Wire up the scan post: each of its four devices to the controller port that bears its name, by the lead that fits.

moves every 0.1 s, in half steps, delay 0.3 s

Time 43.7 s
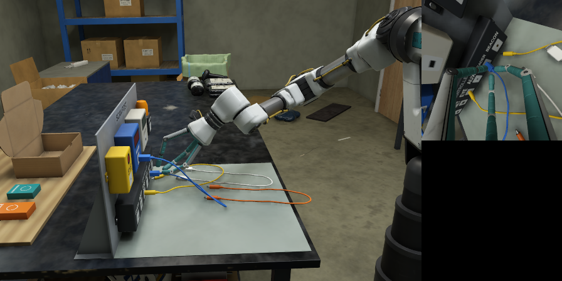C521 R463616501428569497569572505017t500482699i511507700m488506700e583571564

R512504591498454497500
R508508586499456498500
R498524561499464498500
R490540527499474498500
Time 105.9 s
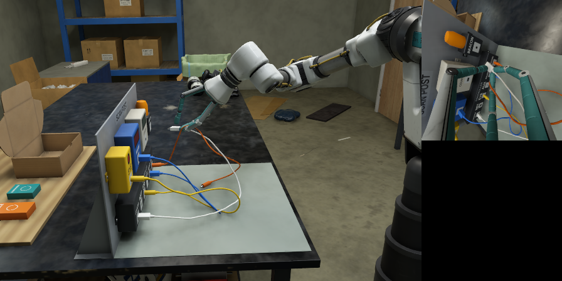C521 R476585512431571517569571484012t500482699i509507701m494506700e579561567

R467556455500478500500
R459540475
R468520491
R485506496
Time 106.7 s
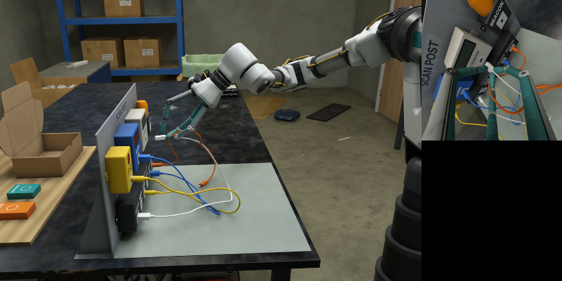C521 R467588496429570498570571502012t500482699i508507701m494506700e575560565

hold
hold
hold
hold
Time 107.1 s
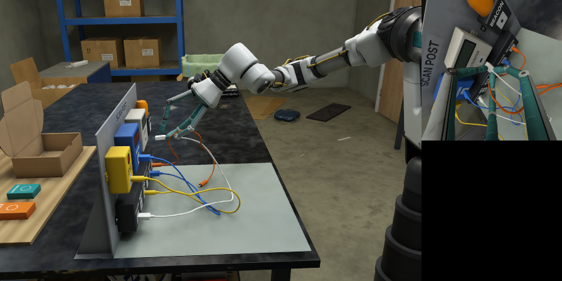C521 R467588496429570498570571502012t500482699i508507701m494506700e575560565

R494496495506500501500
R486494491511502502500
R482494489514502502500
R484494489513502501500
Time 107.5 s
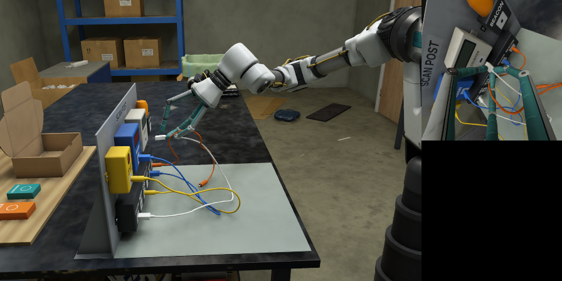C521 R467588496429570498570571502012t500482699i508507701m494506700e575560565

R491494492
hold
hold
hold
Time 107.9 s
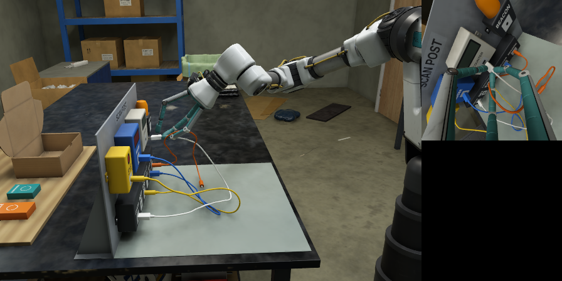C521 R464587495429570503570571507012t500482699i508507701m494506700e571560561

hold
hold
hold
hold
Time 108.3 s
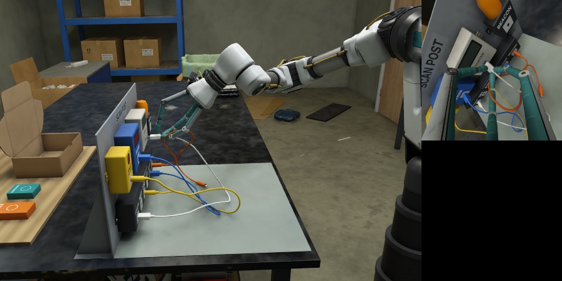C521 R464587495429570504570571507012t500482699i508507701m494506700e570560561

hold
hold
R500500497502500499500
R498500497
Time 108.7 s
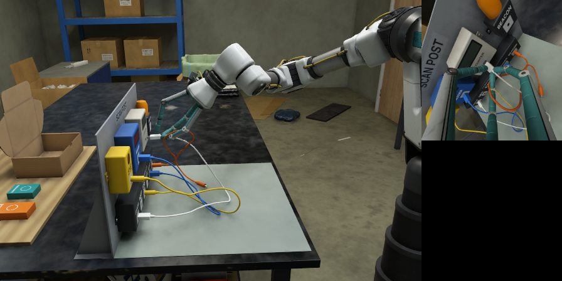C521 R464587495429570504570571507012t500482699i508507701m494506700e570560561

R495502496
R495500496
R495500496
R495498496
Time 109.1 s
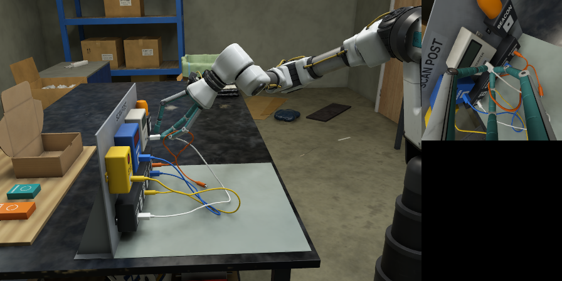C521 R463587495429570504570571507012t500482699i508507701m494506700e569560560

R496498498
hold
hold
R496498498
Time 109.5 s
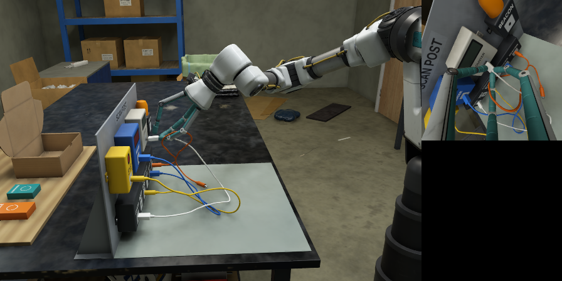C521 R462588495429570504571570507012t500482699i508507701m494506700e569560560

R492498499503498500500
R489496498
R484494499
Rm511495496
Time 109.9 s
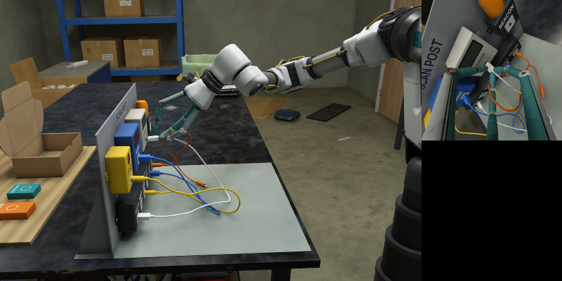C521 R462588495429571504571570508012t500482699i508508701m494507700e569560560

R489494498i489494496
Rm511492496
Rm510492496
hold
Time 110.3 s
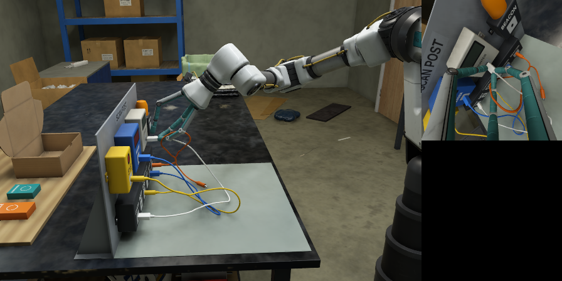C521 R461587495430571504571570509016t500482699i509511701m494510700e568559559

R489496498
R476490498
R462484496
R459480495
R470482497
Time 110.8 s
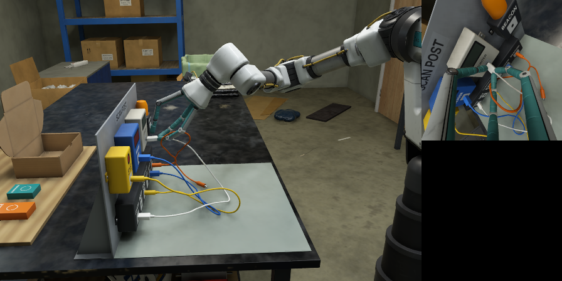C521 R461587495430571505571570509016t500482699i509511701m494510700e567559559

R497498500
R523512501
R526514501
R517506500i487494496m510492497
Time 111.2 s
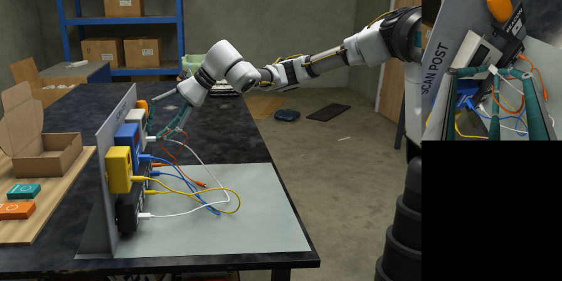C521 R458586494431572505572569509027t500482699i510519702m494520700e565558557

Ri490500497m509501498
hold
hold
hold
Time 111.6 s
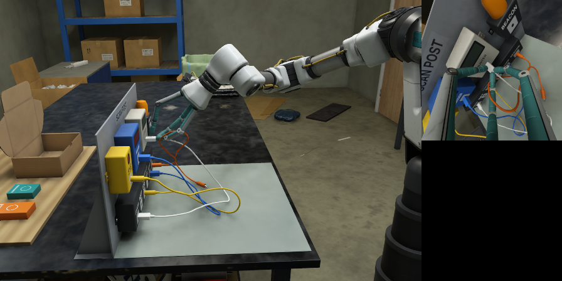C521 R460588495429571505571570509010t500482699i507507701m495505699e568560559

R504498499i503502500m495503500
Ri505503500m491505500
Ri507504501m488506500
Ri504502501m493503500
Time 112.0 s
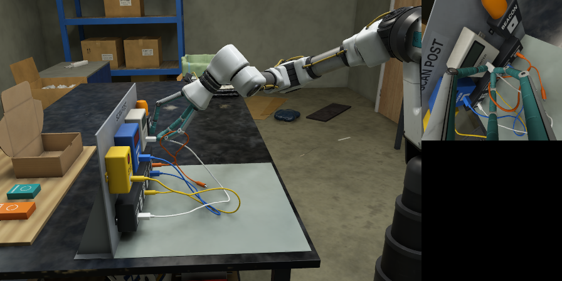C521 R461588495429570505570570509011t500482699i507507701m495507700e568560559

Ri501498500m500497500
Ri499497499m504495500
Ri499497498m504495500
Ri499498499m502497500
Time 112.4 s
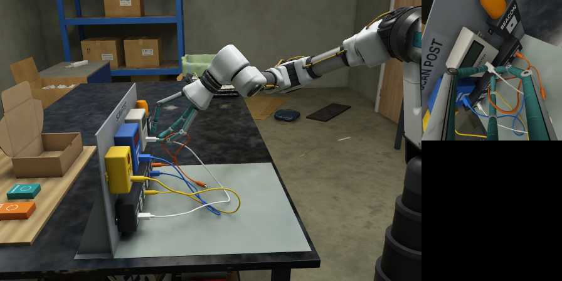C521 R461588495429570505571570509023t500482699i512511701m485513700e568560559

hold
hold
hold
hold
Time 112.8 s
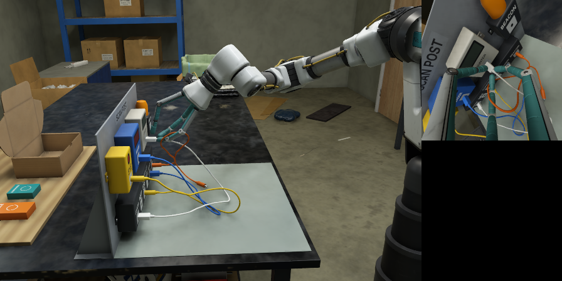C521 R461588495429570505571570509017t500482699i511507700m489508700e568560559

R522488496
R544480495
R557474493
R555476494
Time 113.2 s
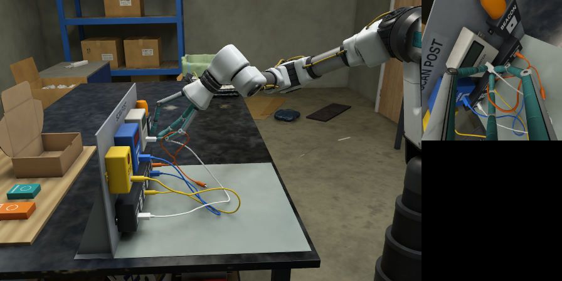C521 R461588495429570505571570509016t500482699i511507700m489507700e568560559

R538482494
hold
hold
hold
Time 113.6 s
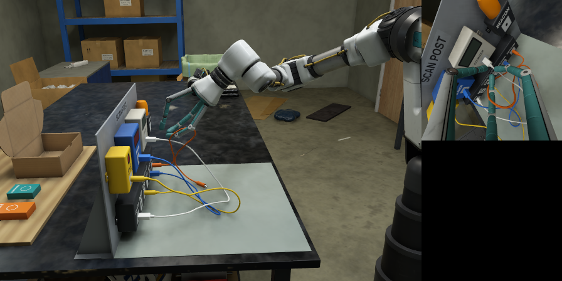C521 R469584494429570504570571509016t500482699i511507700m489507700e571559562

hold
hold
hold
Ri489493496m511493496
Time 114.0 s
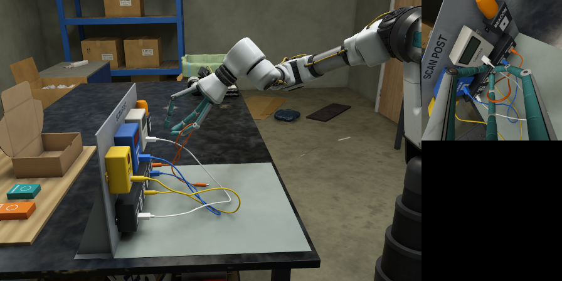C521 R471583494429570505570570509016t500482699i511507700m489507700e571559563

hold
hold
hold
hold
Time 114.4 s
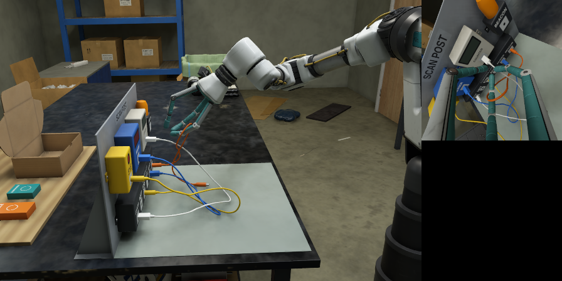C521 R471583494429570505571570509014t500482699i509506699m491506699e571559563

hold
hold
hold
hold
R524506492
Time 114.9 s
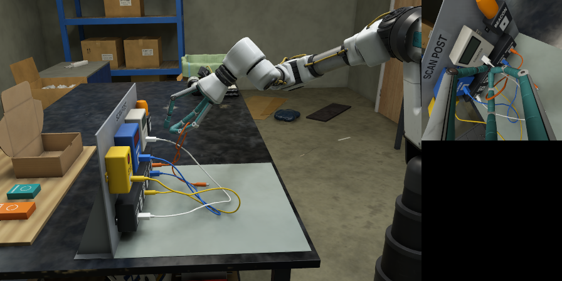C521 R471583494429570505570570509005t500482699i505501697m495501697e571559563

R548516484
R572528479
R583534474
R587542473
R586548472
R582554469
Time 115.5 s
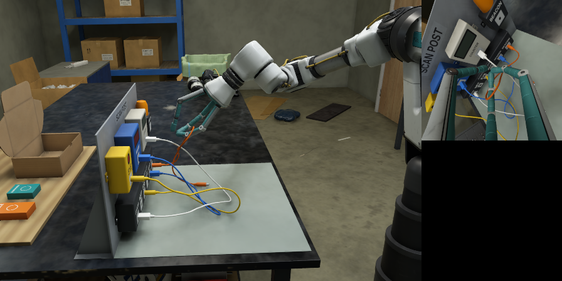C521 R477586492429570505570570509005t500482699i505501697m495501697e574560563

R579558469
R575562467
R574564465
R573564464
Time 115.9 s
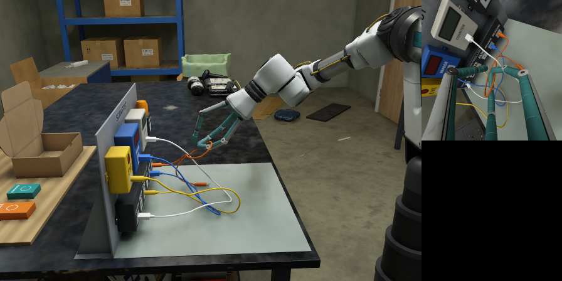C521 R492594488429570505570571509005t500482699i505501697m495501697e579566564

R569562466
R562556469
R550546473
R531528482
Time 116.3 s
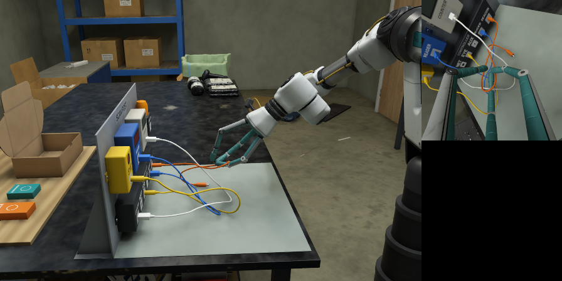C521 R505606482429570505570571509005t500482699i505501697m495501697e585574562

R516512491
hold
hold
hold
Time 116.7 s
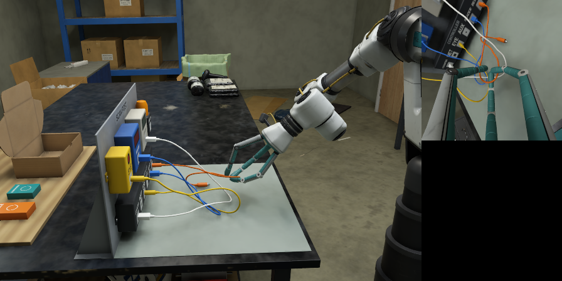C521 R514615478429570505570571509005t500482699i505501697m495501697e589580559

R523502491497510500500
R543506481496522501500
R560510471493532500500
R562510469492538503500
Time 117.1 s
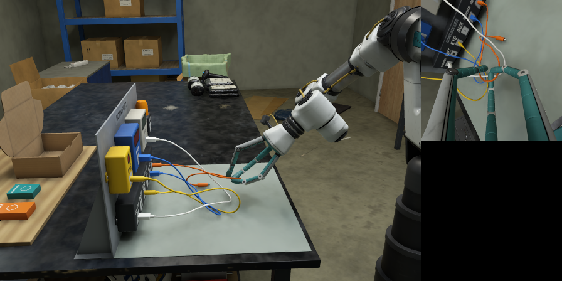C521 R515615478429570505570570509005t500482699i505501697m495501697e589580559

R559508472494536502500
R551504472494532502500e531568420
R546502471494528502500e582590399
R546502468494528502500e631606374
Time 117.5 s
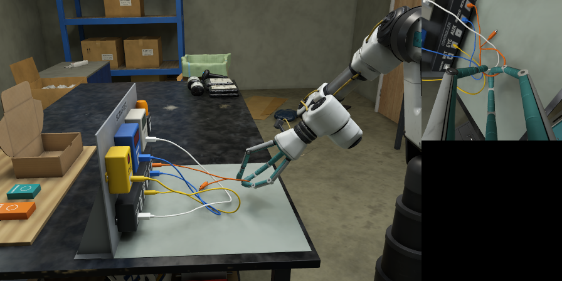C521 R523617474430570513570571495005t500482699i505501697m495501697e590590549

R552504469496526501500e643594367
R542502479498520501500e605558403
Re556526451
hold
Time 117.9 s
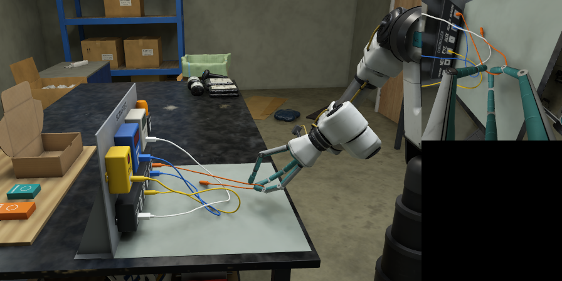C521 R531618470433571523567571479006t500481700i504499697m495500697e601605532

R502498499
hold
R505498496
R518500501500498500500e528502504
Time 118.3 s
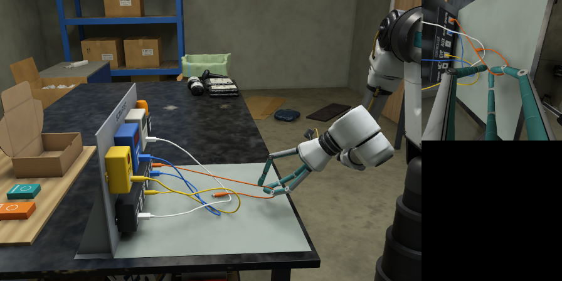C521 R536619468435571528565571472006t500480700i505500697m496501697e614612519

R539502506e558504504
R556504508500496500500e580504508
R562506504500496500500e577500513
R543508484500494500500e546502501
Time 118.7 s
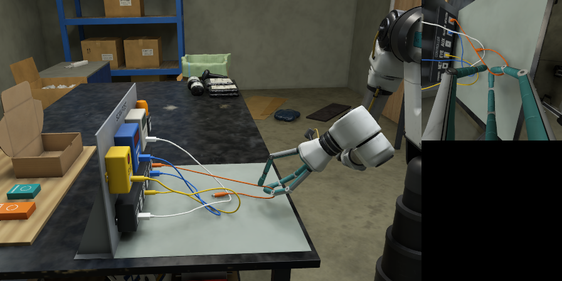C521 R537619468435571528565571472006t500480700i505500697m496501697e615612519

R516508461500494500500e515506479
R493510443500494500500e503510453
R480510435500494500500e508512440
R475510436500494500500e515512432
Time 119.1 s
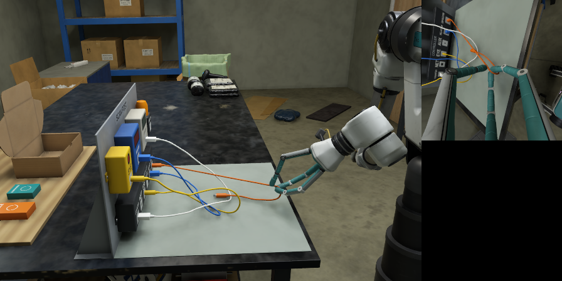C521 R545620469434571526566571473007t500480700i507498698m497499697e627613520

R474512437500494500500e519510431
R473514443500494500500m502501500e521508435
R475512449500494500500e522504439
R484508462e519502459
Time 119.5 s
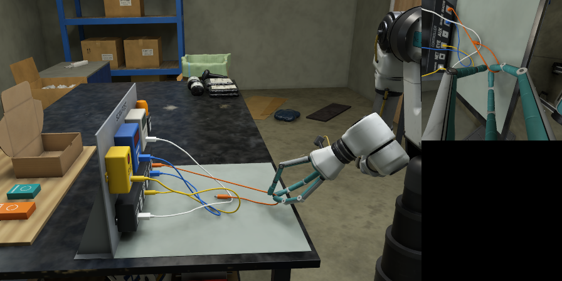C521 R541622460433571524566571475008t500481700i509495698m498499696e627615510

hold
hold
hold
hold
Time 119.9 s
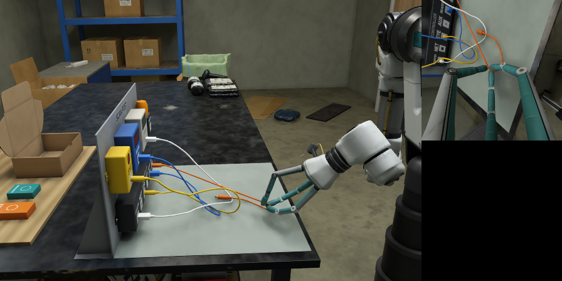C521 R536625452433571522567570477007t500482699i510495698m499500696e630616500

hold
R495498504500500493500e507500482
R482498513495500484500e510500460
R475500516492500476500e510500436
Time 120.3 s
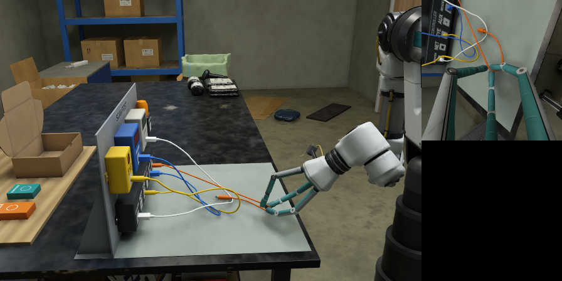C521 R536625452433571522567571477007t500482699i510495698m499500696e631616499

R475504516490500470500e499498424
R476512515491500467500e482496431
R481516511491500467500e471496447
R488514507493500478500
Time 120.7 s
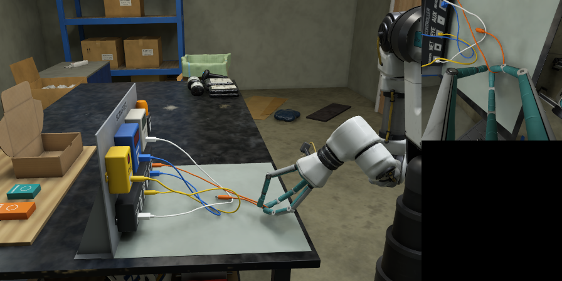C521 R534625453439576520573564476005t500483699i506498698m498501697e632616493

hold
hold
hold
hold
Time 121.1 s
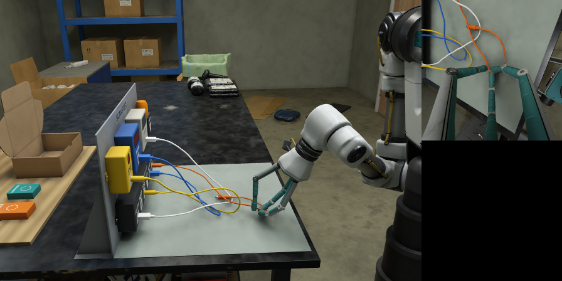C521 R531629455454588515583548473005t500483699i506498697m497502697e628615483

Ri506508502m491505502
hold
hold
hold
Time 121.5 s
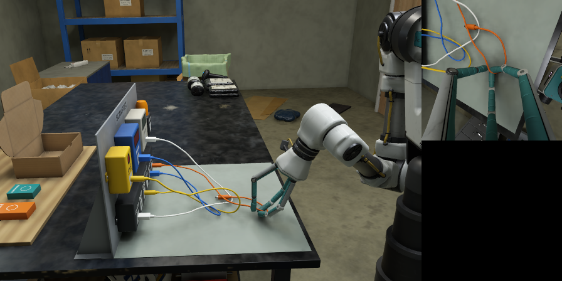C521 R531629456455588515584547472005t500483699i506498697m497502697e628615482

hold
hold
hold
hold
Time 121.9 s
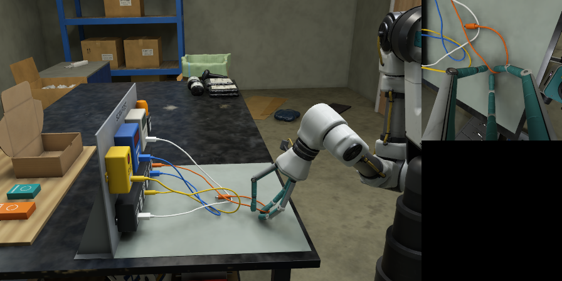C521 R531629456455588515584547472016t500483699i511506699m489507699e628615482

hold
R502484499
R502468499e494498475
R502456499e486496468
R503454498e474496482
R502454499500500500500
R502460499
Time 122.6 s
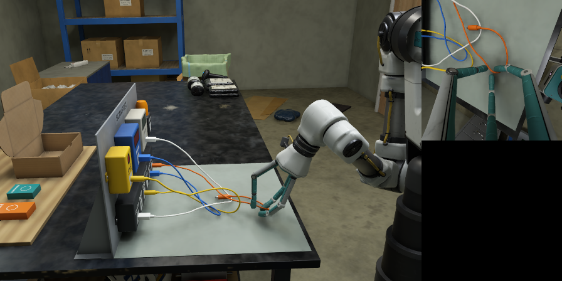C521 R531626456455588515584547472016t500483699i512506699m489507699e627615481

hold
R500488497
hold
R502496499
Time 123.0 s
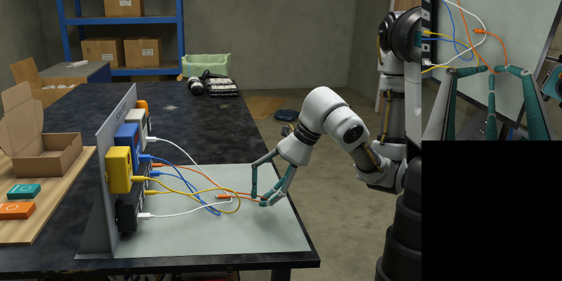C521 R531619456455588514584547472016t500483699i512506699m488507699e623614478

hold
Ri511507500m488507500
Ri519512501m480512501
Ri520512501m480512501
Ri521512500m479512500
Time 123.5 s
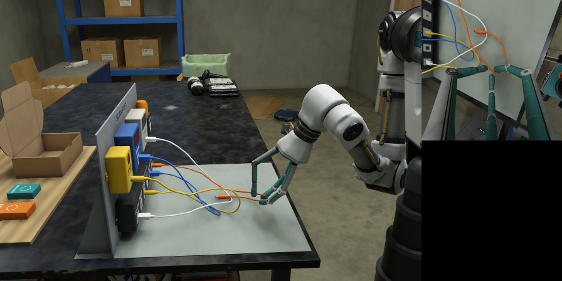C521 R531618456455588515584547472016t500483699i512506699m488507699e621614477

Ri516510499m484509499
hold
Rm495503500
Ri502501500
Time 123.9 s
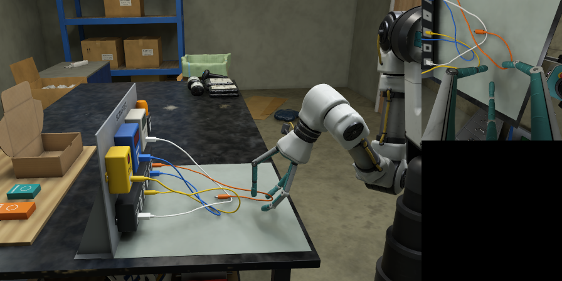C521 R531618456455588515584547472050t500482699i533519700m466520700e621614477

hold
hold
R501490514502496506500e518502497
R498482531504492512500e532502503
R499472543505490516500e537506523
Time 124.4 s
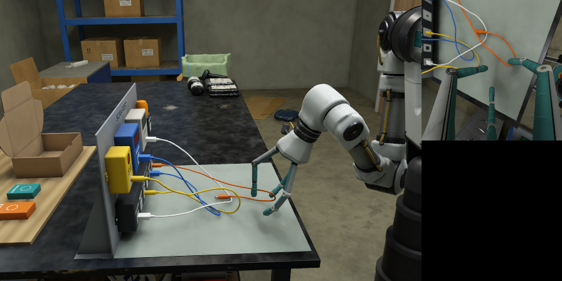C521 R531618456455588515584547472068t500482699i544525699m455526700e621614477

R500464544505488521500e528506544
R501462542505488521500
R502462536506490518500
R501474522504494512500
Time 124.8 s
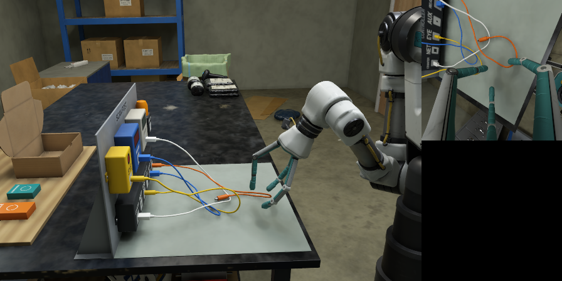C521 R530615461449585514582553477068t500482699i545525699m455526700e626615478

R502486509
hold
hold
hold
